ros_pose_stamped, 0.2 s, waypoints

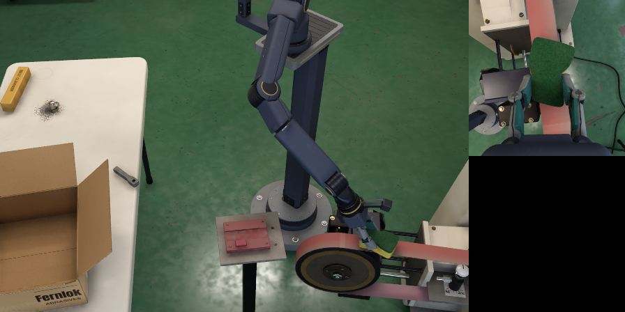R 352 496 693, -24 49 -84, 89 45 1, 46. Camera 1256 800 1960, -51 -46 -73, -66 75 -1
pose: {position: {x: 0.3517, y: 0.4960, z: 0.6931}, orientation: {x: -0.500, y: -0.818, z: -0.151, w: 0.240}}
gripper: {position: 0.0455}

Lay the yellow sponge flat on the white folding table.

pose: {position: {x: 0.3749, y: 0.4718, z: 0.6932}, orientation: {x: -0.501, y: -0.818, z: -0.149, w: 0.239}}
gripper: {position: 0.0426}
